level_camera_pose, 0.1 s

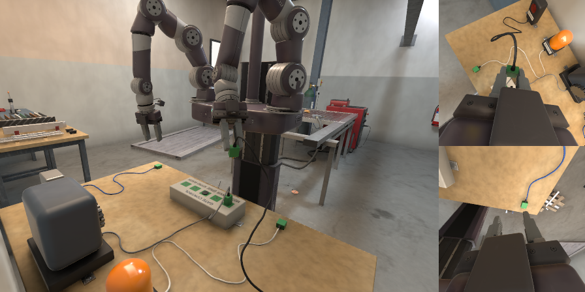R -281 251 892, 10 98 18, -96 4 28, 48. L 43 166 538, 12 81 -58, -98 0 -20, 25. Base. Camera 436, 1 30 95, 100 -3 0
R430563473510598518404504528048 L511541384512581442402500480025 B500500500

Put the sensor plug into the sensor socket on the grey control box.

R425570483516594529408504538048 L504547393524576440406502466000
